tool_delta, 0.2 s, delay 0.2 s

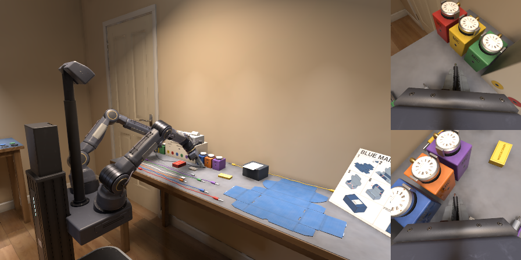R 50 538 1443, 58 82 -3, -4 0 -100, 11. L -316 518 1718, -4 77 64, 100 0 6, 11. Base. Camera 560, 0 20 98, 100 -1 0

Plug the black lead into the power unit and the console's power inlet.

R531508425508501490490 L521497451494500506489 B500500500
